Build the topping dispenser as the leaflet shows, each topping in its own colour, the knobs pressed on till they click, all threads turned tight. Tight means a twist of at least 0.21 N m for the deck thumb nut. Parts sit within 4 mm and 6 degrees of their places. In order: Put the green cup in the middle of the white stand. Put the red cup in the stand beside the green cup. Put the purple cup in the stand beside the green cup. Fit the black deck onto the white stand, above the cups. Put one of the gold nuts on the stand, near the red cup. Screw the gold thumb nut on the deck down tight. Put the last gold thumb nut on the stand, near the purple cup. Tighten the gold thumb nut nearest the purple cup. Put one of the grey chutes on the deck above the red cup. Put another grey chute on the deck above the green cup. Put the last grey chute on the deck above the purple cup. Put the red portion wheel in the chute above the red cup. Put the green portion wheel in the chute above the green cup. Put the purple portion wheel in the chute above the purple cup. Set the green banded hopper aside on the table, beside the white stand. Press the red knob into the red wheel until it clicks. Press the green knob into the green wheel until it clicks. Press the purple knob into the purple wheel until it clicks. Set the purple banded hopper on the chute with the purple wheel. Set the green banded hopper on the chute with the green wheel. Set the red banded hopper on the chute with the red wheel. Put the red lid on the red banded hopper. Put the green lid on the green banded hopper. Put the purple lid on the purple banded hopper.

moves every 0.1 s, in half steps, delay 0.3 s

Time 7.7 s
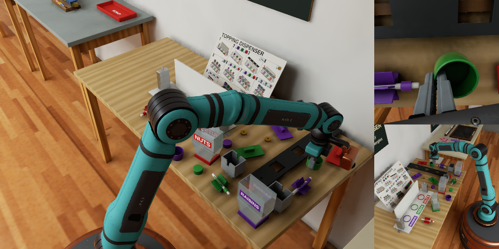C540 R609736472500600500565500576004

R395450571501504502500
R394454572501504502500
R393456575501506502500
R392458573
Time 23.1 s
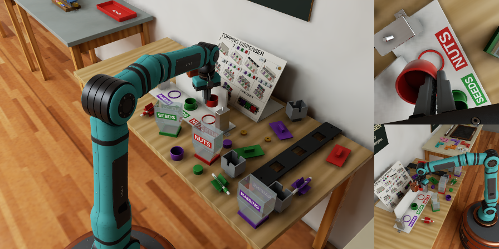C540 R514717551500600500406500465004

R496560502501482502500
R497546499
R499526498
hold
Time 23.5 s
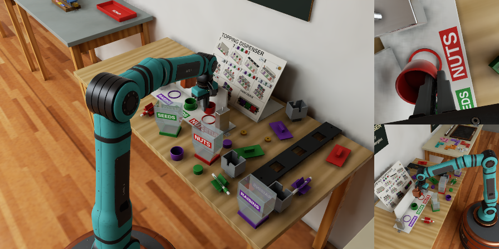C540 R513731553500600500419500441004

hold
hold
R498496496501500497500
R498500496
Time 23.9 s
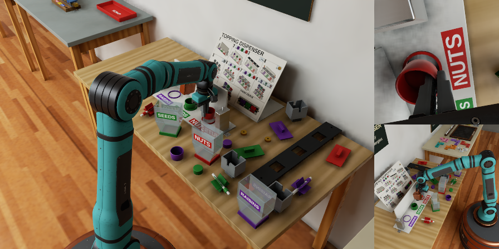C540 R512737554499600500421499438004

R497504495498500496500
R500508496
R501510497
R501510497
R501508497
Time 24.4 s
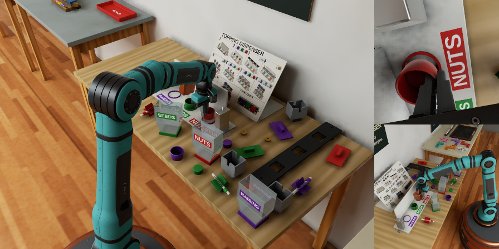C540 R512738553501600500421501438004

R499508498
R499508498
R499510498
R501510497
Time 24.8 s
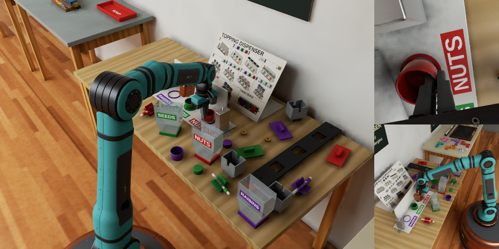C540 R512740553501600499421500438004

hold
hold
hold
R499500498500500500511
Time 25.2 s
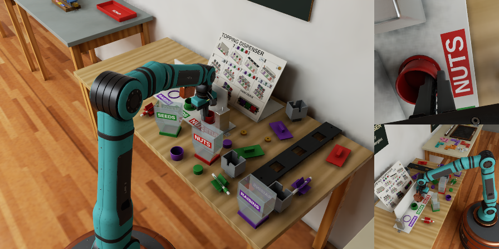C540 R512742553501600499421500438004

hold
hold
hold
hold
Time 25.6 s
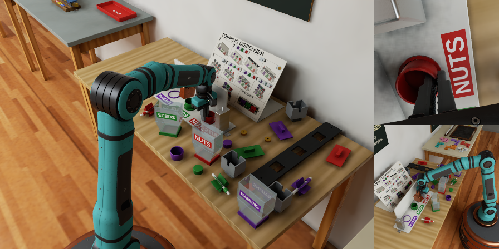C540 R512743553501600499421500438015

hold
R499482498
R499464498
R498436496500504500500
R497418495502510499500
R494410489502522499500
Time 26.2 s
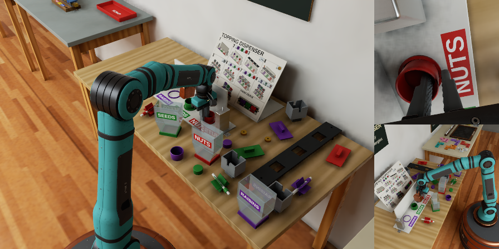C540 R512742553501600499421500438015

R492416486500534500510
R490428482500542500500
R489440481500544500500
R488448479502546499500
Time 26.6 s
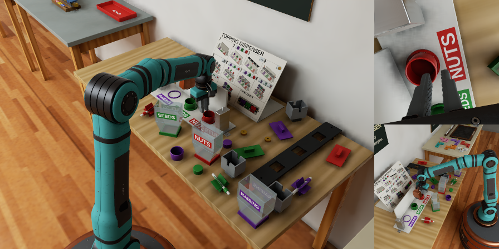C540 R512728552501600500416501445017

R487452477502546499500
R486456474500546500500
R484458470500544500500
R483460468500544500500
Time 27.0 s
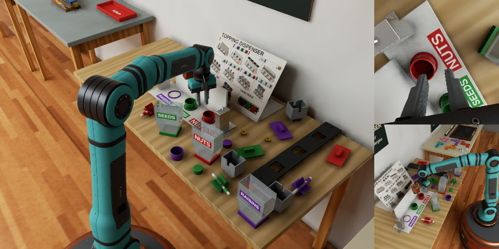C540 R510717549501600500404501471025

R482460467502544499500
R480464468502544499500
R478464464500546500500
R477468462501546502500
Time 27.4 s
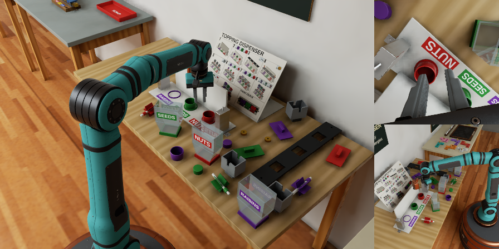C540 R507710544501600499400501498025

R479468461501546502500
R479470461500544500500
R478474460500544500500
R475476459500544500500
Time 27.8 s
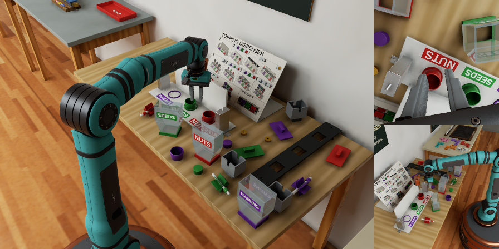C540 R503705538501600500404501527025

R474478457502544499500
R474480457502544499500
R474486457500544500500
R475490454500546500500
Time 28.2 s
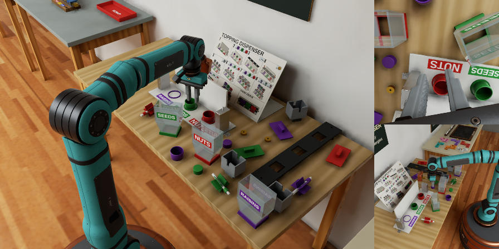C540 R499700531501600500415501553025

R475494454500546500500
R472498454500546500500
R473504455500544500500
R474508457500544500500
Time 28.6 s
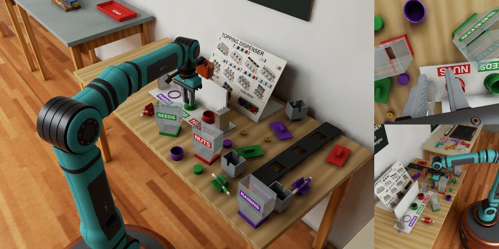C540 R495698524501600500433501574025

R474512457500544500500
R474514457500544500500
R474516457500544500500
R475520459500544500500
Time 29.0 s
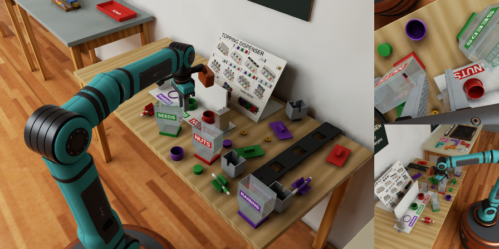C540 R490699516501600500457500590025

R476522461500546500500
R477526462500546500500
R480526463500544500500
R481530465500544500500
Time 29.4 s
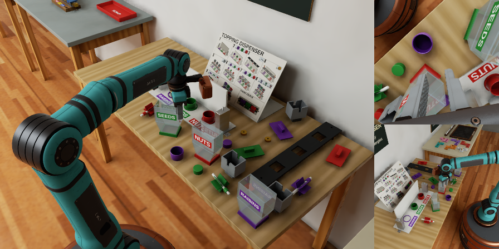C540 R486703509501600500483500599025

R480534468500544500500
R482536471500546500500
R483538473500544500500
R487540475500544500500
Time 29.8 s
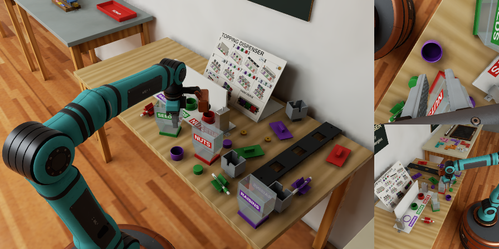C540 R482708503501600500512500599025

R487542480502544499500
R488550482500544500500
R490554485500542500500
R492560486500536500500
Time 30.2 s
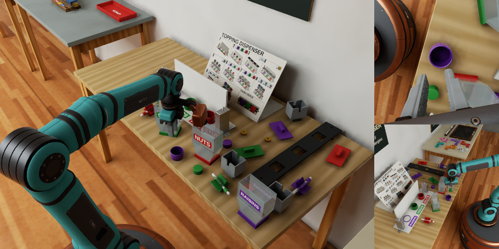C540 R479716498500600500539500592025

R495560491500528500500
R497554495500516500500
R499542498500508500500
R499522498
